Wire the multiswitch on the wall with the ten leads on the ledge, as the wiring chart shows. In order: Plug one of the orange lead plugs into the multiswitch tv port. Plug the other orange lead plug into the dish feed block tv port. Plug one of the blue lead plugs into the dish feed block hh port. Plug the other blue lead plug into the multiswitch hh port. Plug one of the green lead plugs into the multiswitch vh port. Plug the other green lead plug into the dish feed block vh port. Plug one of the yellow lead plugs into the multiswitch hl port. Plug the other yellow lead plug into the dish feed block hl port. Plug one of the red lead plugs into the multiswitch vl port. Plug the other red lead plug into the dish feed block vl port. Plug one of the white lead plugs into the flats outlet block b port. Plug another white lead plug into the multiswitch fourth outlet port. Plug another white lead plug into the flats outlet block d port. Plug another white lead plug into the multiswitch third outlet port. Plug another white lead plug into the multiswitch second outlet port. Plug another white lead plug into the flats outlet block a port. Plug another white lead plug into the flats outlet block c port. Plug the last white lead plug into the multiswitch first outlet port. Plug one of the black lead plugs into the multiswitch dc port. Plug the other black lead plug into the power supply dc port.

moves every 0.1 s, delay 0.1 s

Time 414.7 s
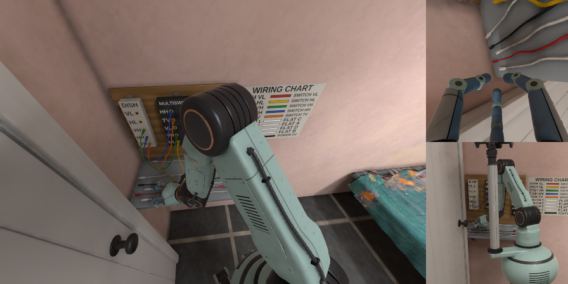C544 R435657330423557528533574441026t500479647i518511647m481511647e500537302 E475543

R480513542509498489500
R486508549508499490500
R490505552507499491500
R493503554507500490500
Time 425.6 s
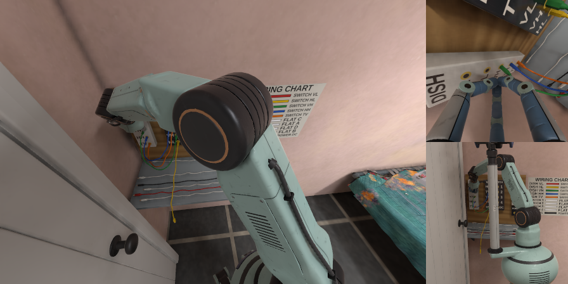C544 R419595376474573564494565424000t500493645i507505647m492504646e505526289 E475543

R505498475503489492500t500485501i512507500m489507500
R508500470504487491500
R509502468505485490500i506503501
R509504468505485489500
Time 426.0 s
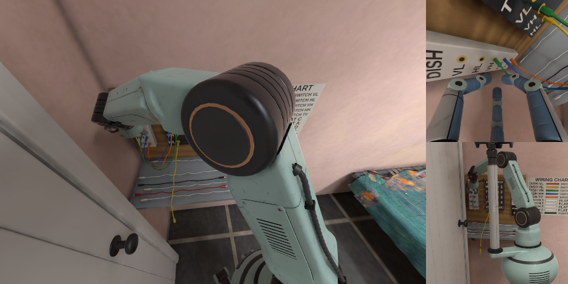C544 R421595365472572563514568428026t500479646i518511646m482511646e511521282 E475543

R510507468504485489500
R510509470504485489500t500501501i499499500m500500501
R510510471504485489500m501499500
R511511472504486489500
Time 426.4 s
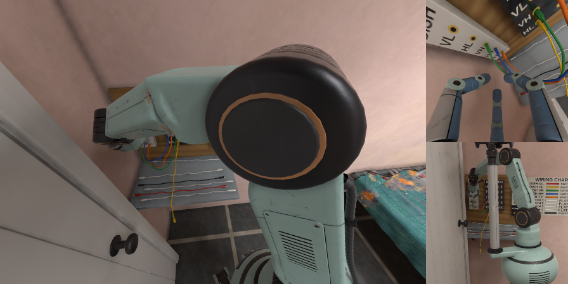C544 R425597351469573561542568440028t500478646i519511647m481511647e517516277 E475543

R511513473504485489500t500501500
R512515474504485488500
R512516475504485488500
R513518478504486489500
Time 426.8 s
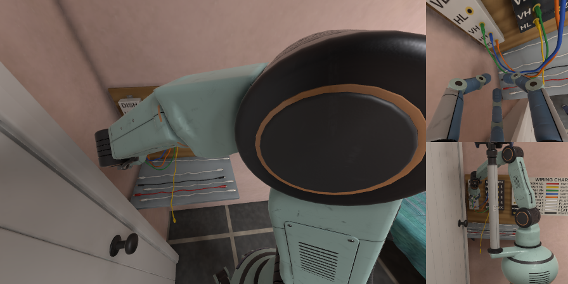C544 R430603340468574559565563457026t500479647i518511647m482511647e522514273 E475543

R514520480504486489500
R515522482504486489500
R515522483504486488500
R515523485503486488500
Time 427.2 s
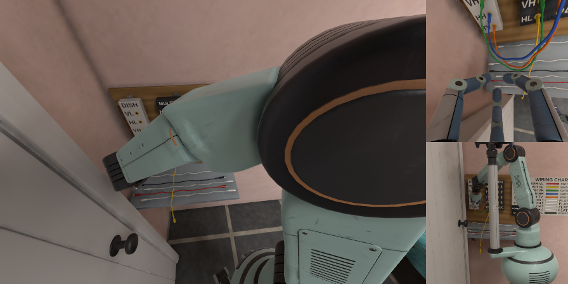C544 R437612331468575557582553477026t500479647i518511647m482511647e524513272 E475543

R515525487503485488500
R516525489504486488500
R516525490504486488500
R515525492503486488500
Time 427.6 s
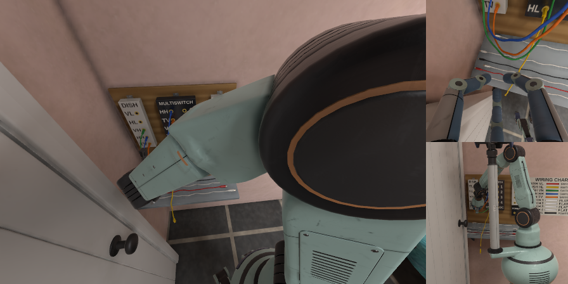C544 R444623325470578555593537499026t500479647i518511647m482511647e522514272 E475543

R516526492503486488500
R516526492503486488500
R516526493503486488500
R515526494503486488500
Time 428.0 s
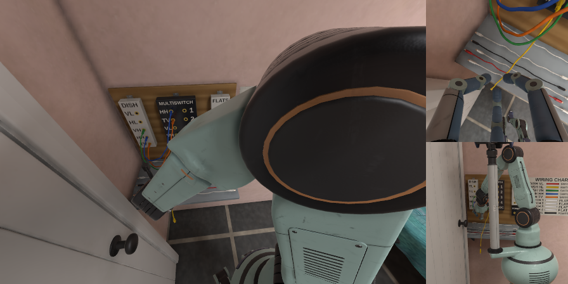C544 R451634322472580553596519521026t500479647i518511647m482511647e519515273 E475543

R515525494503487489500
R509514497502493493500
hold
R500500500
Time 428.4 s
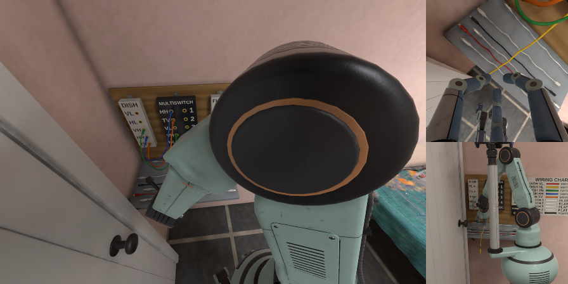C544 R456642320475582552593506535026t500479647i518511647m482511647e516517275 E475543

hold
R501502500500499499500
R506511498501493495500
R512521496502488491500
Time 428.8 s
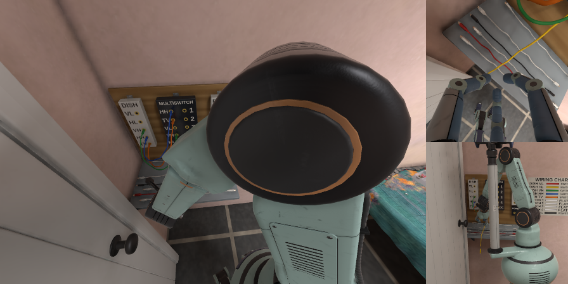C544 R457644319476582551592503540026t500479647i518511647m482511647e514517276 E475543

R515526495503486489500
R514526496503486488500
R514526496503486488500
R513526497503486489500
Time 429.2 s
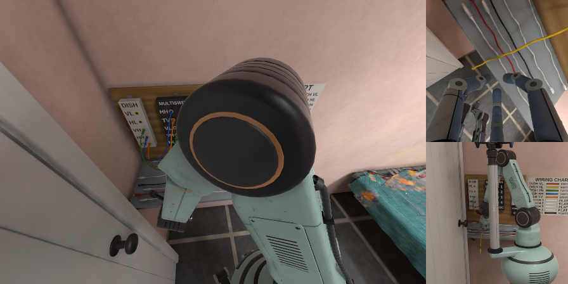C544 R463656318480584550580485558026t500479647i518511647m482511647e507522279 E475543

R512526498503485489500
R511526498503485489500
R510527499504485489500
R509528500504484490500
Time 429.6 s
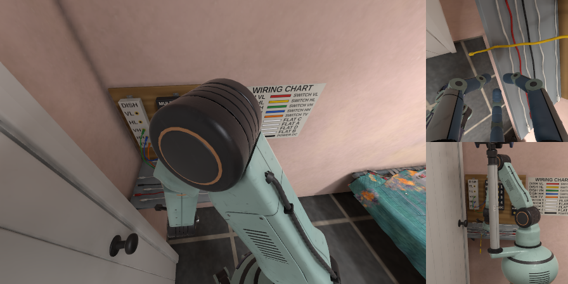C544 R468668317483585550561470573026t500479647i518511647m482511647e497529284 E475543

R507527500504484491500
R506526499504484492500
R504525499505484492500
R502524498505483493500
